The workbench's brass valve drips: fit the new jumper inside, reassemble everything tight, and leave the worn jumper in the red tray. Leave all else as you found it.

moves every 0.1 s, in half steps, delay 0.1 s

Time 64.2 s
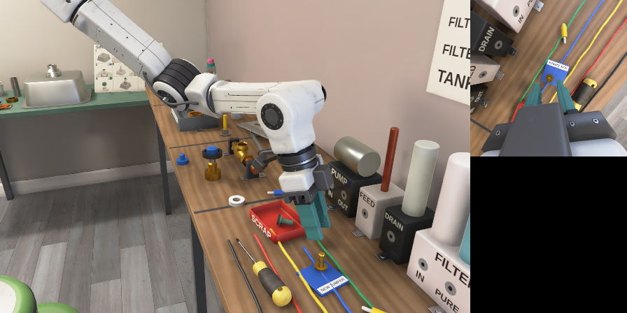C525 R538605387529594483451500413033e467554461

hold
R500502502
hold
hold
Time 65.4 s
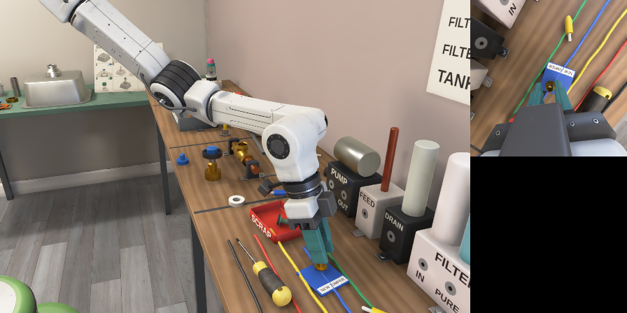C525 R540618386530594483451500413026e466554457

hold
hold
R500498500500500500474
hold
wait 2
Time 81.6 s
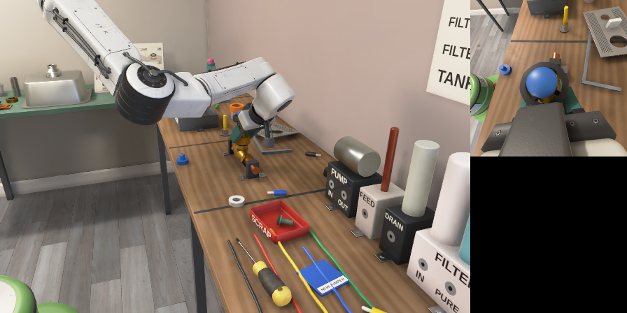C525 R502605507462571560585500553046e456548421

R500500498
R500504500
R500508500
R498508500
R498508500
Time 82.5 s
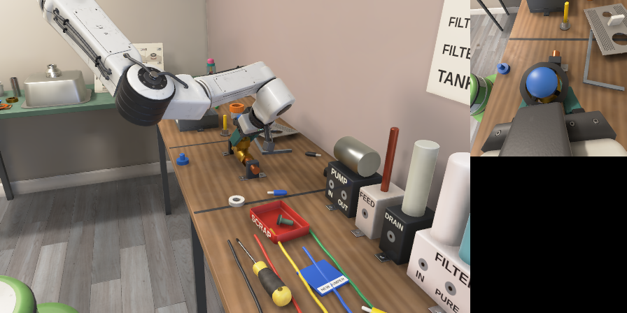C525 R502608507462571560585500553046e456549422

R500504500
R500500500
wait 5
R500498500500508500500
R500500502500520500500
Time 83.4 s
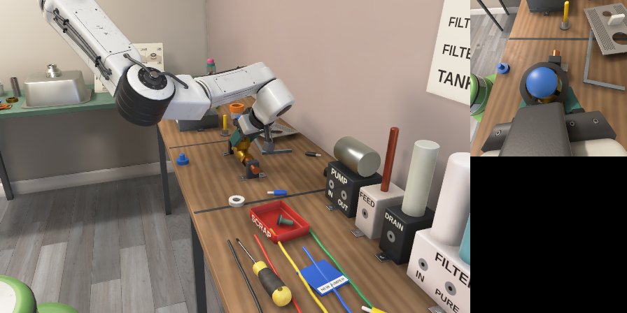C525 R502608507462571560585500553046e456549422

R502500502500538500500
R504500501500556500500
R504502501500572500500
R506502499500580500500
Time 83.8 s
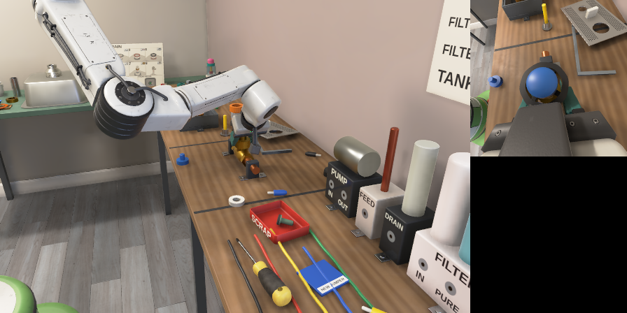C525 R503608507483571569597500524046e446554418

R506502499500584500500
R506502499500584500500
R506502497500584500500
R505502495500584500500
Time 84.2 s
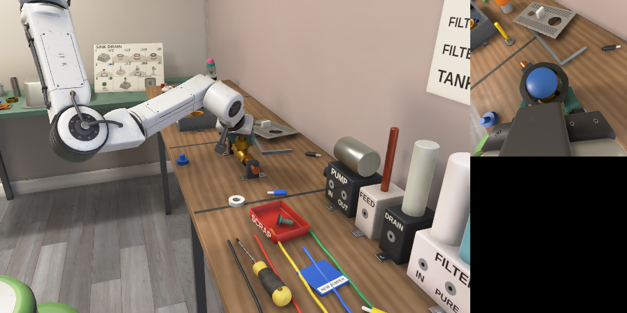C525 R505608507520571568596500471046e422568419

R505502495500584500500
R503502496500584500500
R503500494500584500500e454526577
R503500494500584500500
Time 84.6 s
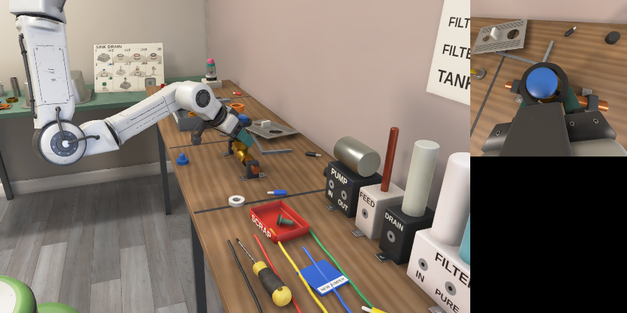C525 R506608506559571539555500417046e401580439

R501500494500586500500
R501500492500586500500
R499500492500584500500
R499500492500584500500
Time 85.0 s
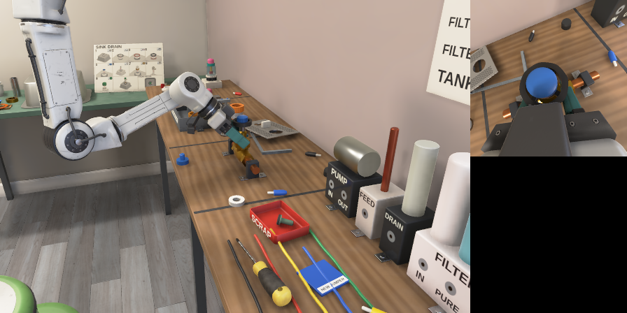C525 R507608505570571498497500400046e399583455

R497500492500586500500
R497500492500586500500
R495500493500586500500
R495500495500586500500e548470617
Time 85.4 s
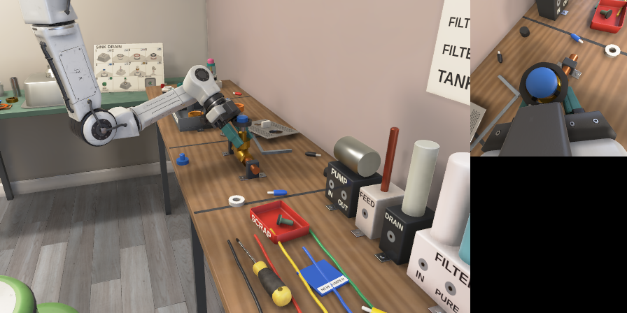C525 R506608503556571457440500420046e406583477

R493500495500586500500
R494500497500584500500
R494500497500576500500
R494500499500566500500
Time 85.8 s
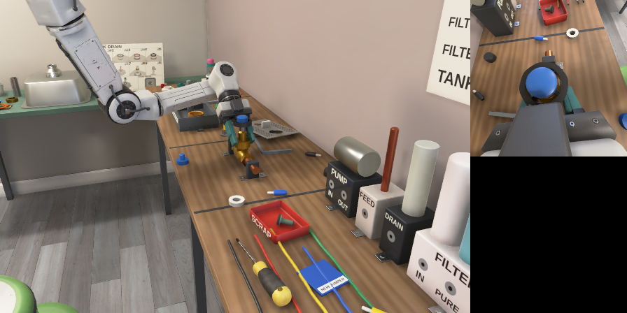C525 R505608502522571433405500469046e418575500

R496500499500548500500
R496500501500530500500
R498500500500514500500
hold
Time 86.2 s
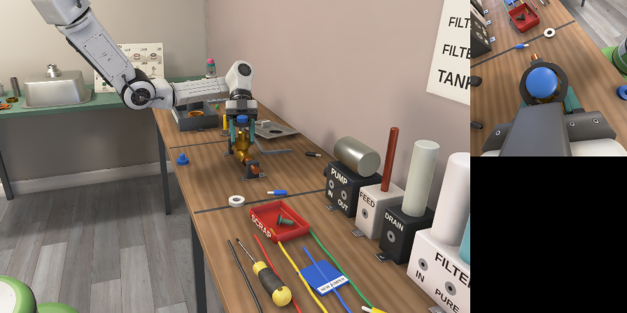C525 R504608502501571429400500498046e428568510

hold
R500500500500500500512
hold
hold
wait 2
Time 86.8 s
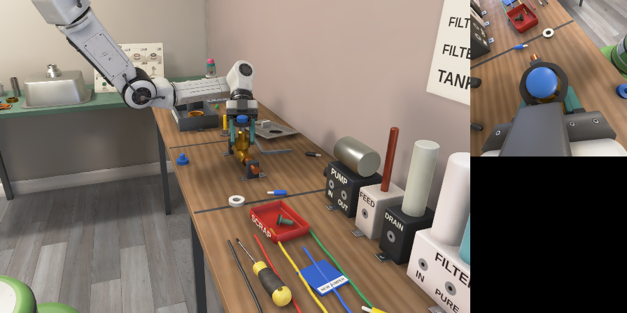C525 R504608502500571429400500500052e428567510

hold
hold
R500500500500492500500
R500500500500480500500
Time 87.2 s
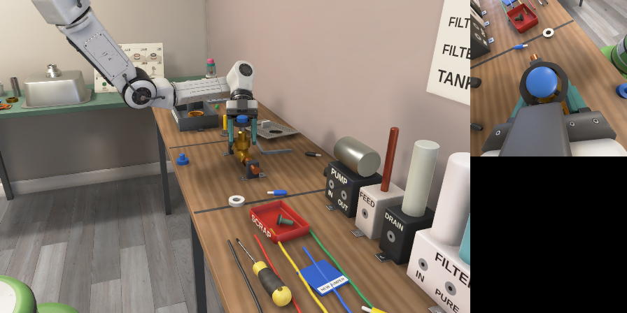C525 R504608502500571429400500499058e428567510

R502500500500458500500
R506498499500440500500
R506498501500424500500
R506500503500416500500
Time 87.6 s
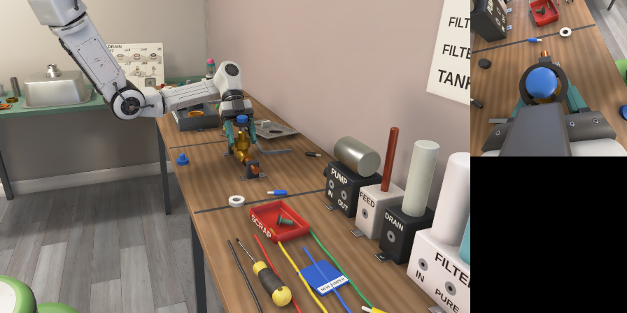C525 R505608502519571432404500472058e421573503

R506500503500414500500
R507500505500414500500
R505500507500412500500
R503500506500412500500
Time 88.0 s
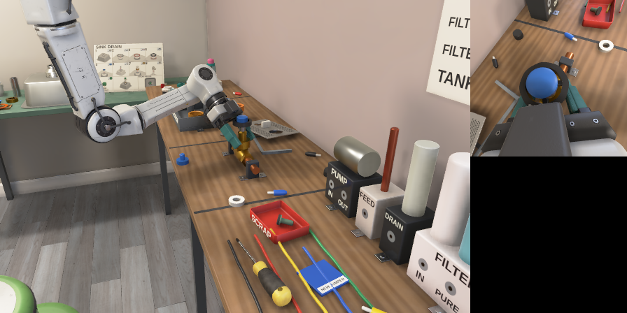C525 R506608503555571456438500422058e408582481

R503498506500412500500
R501498508500412500500e471496389
R499500508500412500500
R499500506500412500500
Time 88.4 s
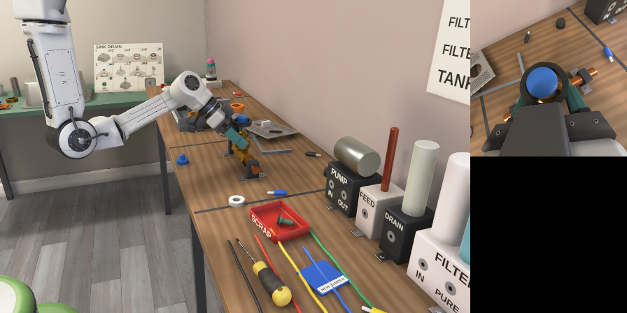C525 R506608505570571503505499400058e400584457

R499502504500414500500e500484425
R497502506500412500500
R497502506500412502500e542478434
R495500505502412502500
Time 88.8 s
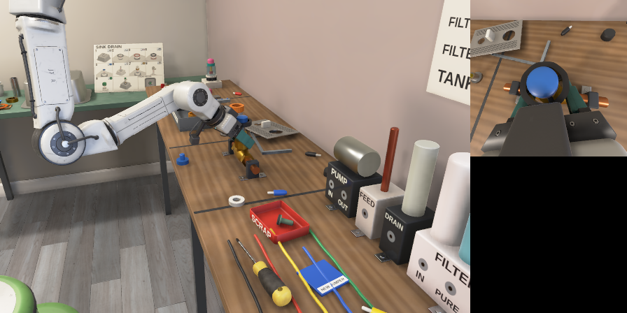C525 R506608507555571544563499423058e400580441

R492502503500412502500e588460422
R492502501500412500500
R492500501500412502500
R494500499500412502500
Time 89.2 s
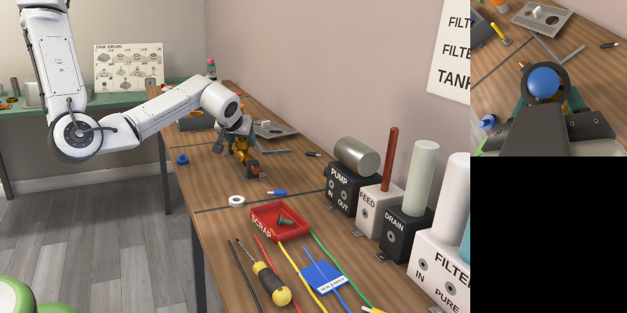C525 R504608507518571568597499475058e417572425

R494500499500412502500
R494500497500412502500
R494498497500418502500
R494498497500430500500
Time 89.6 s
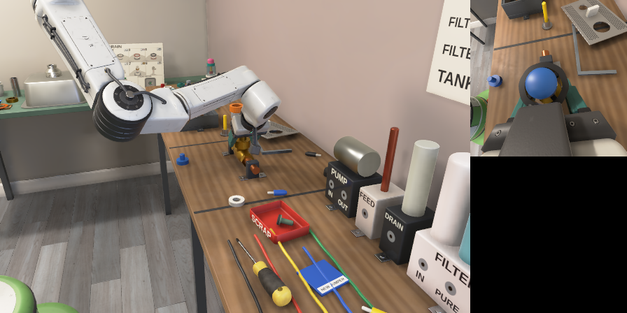C525 R503608507474571565593500537058e445556419

R494498499500450500500
R496500499500468500460
R498500498500484500460
R500500500500496500460
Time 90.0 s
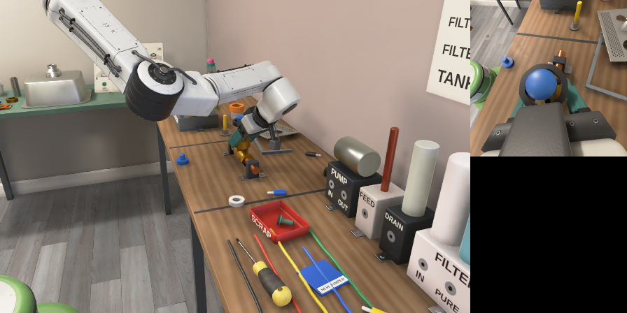C525 R502608507455571554577500564058e460548426

hold
hold
R500500498500500500460
R500500500500500500490
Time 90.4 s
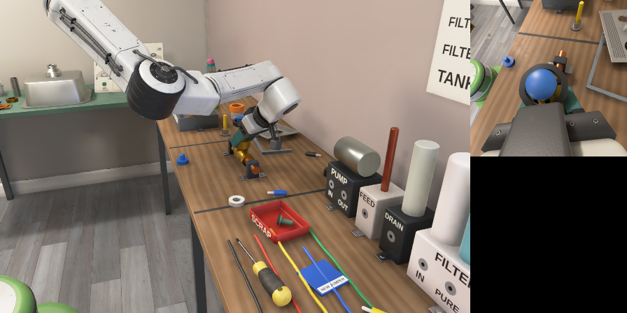C525 R502608507453571553575500566046e461548427

R500500500500500500490
R500500500500502500490
R502500500500510500500
R502500500500520500500
R504502501500540500500
R504502501500560500500
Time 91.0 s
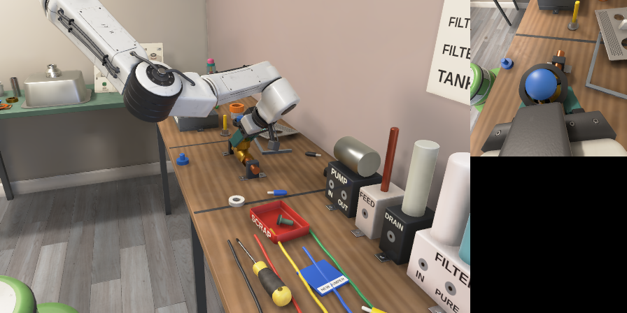C525 R502608507457571556580500561045e458549425

R506502501500576500500e392560462
R506502499500584500500
R506504499500588500500
R506504497500588500500
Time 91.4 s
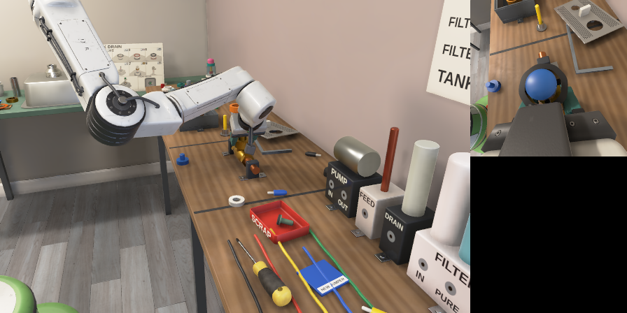C525 R503608508490571570599500514045e438560418

R505504495500588500500
R505504493500588500500
R503504494500588500500
R503502492500588500500
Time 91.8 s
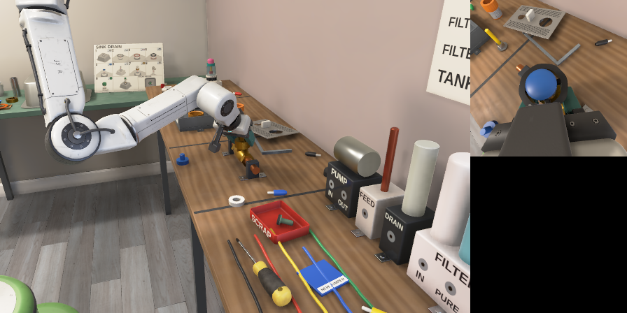C525 R505608507534571562588500452045e412575428

R503502492500588500500e443526572
R501502492500588500500e468518563
R499502492500586500500e487514568
R499500490500586500500e504512576
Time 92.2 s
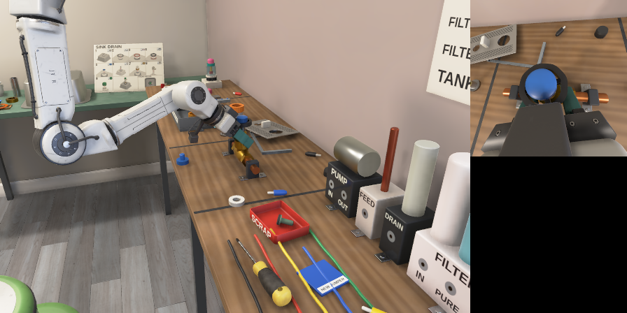C525 R507608506562571535549500413045e398582445

R497500490500588500500
R497500490500590500500
R495500493500590500500
R493500493500588502500
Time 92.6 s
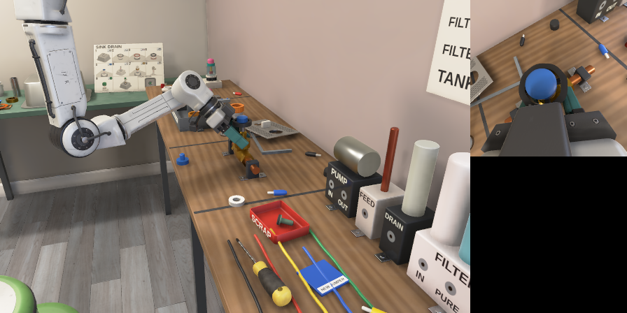C525 R507608504569571486480500402045e401584463

R493500493500588502500
R491500495500588500500
R491500495502588500500
R490502497502588500500
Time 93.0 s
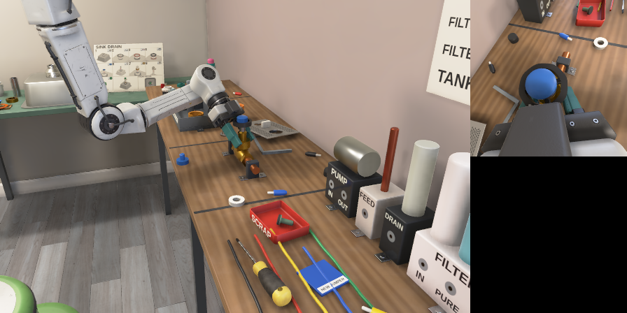C525 R506608503548570447426500433045e411581487

R490502499502582500500e563448597
R492500501502572500500
R492500501502552500500
R494500503502532500500
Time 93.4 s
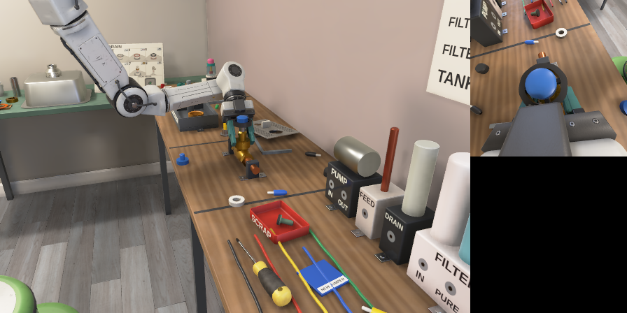C525 R504608502511570429401500485045e424571506

R496500503502516500500
hold
hold
R500500500500500500500
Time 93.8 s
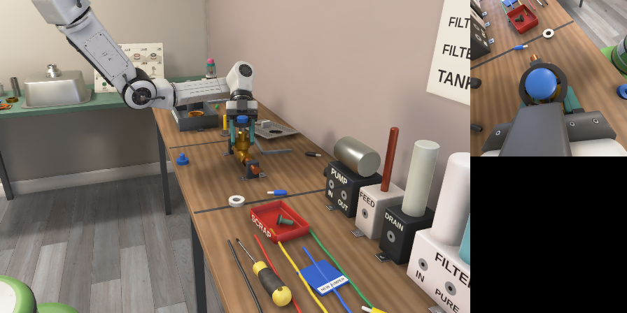C525 R504608502500570429400500500045e428567510

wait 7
R500500500500500500512
hold
hold
hold
hold
hold
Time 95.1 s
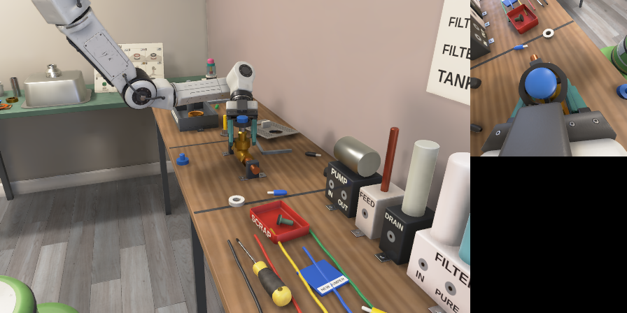C525 R504608502500570429400500500057e428567510

hold
R500498500502494500500
R500500502502486500500
R500500502502468500500
R504500501500448500500
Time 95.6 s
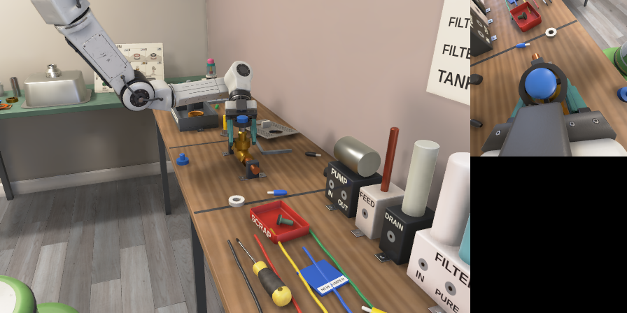C525 R504608502505571430400500492057e427568509

R506500499500430500500
R506500503500420500500
R506500503500414500500
R505500505500412500500
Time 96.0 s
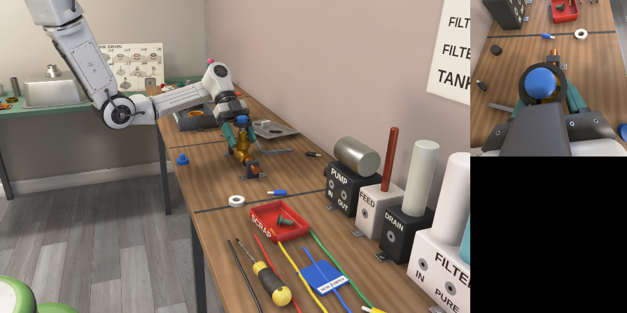C525 R505608503539571442417500444057e415578495

R505500505500412500500
R505498507500412500500
R503498506500412500500
R503500506500412498500
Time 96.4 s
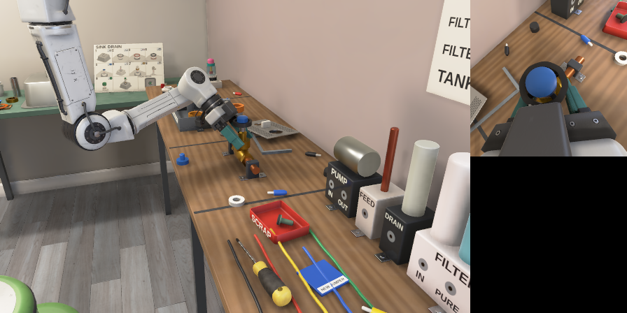C525 R506608504566571477467500405057e404584471

R501500506500414498500e473492401
R499500506500414500500
R499500506500412502500e496486424
R499502506500412500500
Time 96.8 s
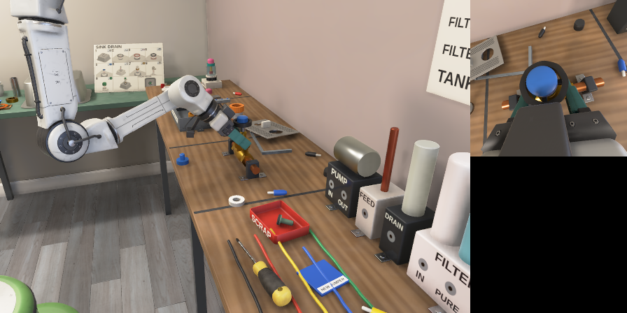C525 R506608506567571521530500404057e398583450

R497502506500412500500e531486441
R495502505500412500500
R493500505500412502500e572478446
R490500503500412502500e595464437
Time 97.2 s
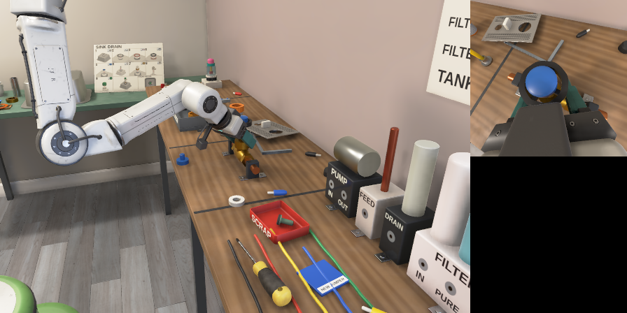C525 R505609507542571556580499441057e403579438

R490500503500410500500
R492502501500410500500
R492500499500412502500
R492500497500412502500
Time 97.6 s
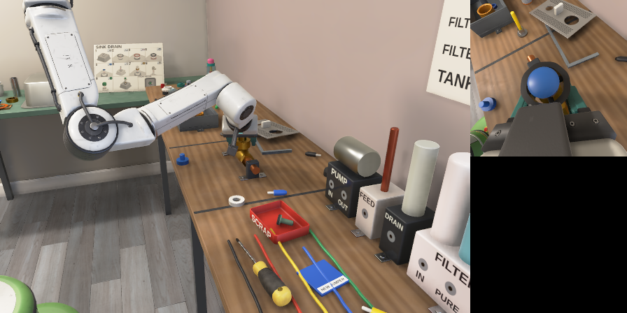C525 R504609508506571570600499493057e426569424

R494500497500416502500
R494500497500424502500
R496498499500442500500
R496498499500462500460
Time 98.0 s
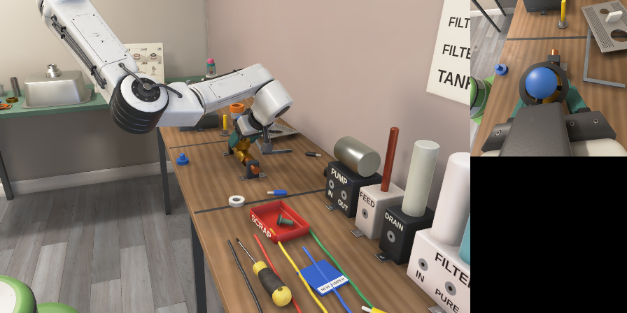C525 R502609507461571559583500555057e452554424

R498500498500478500460
R500500498500492500460
hold
hold
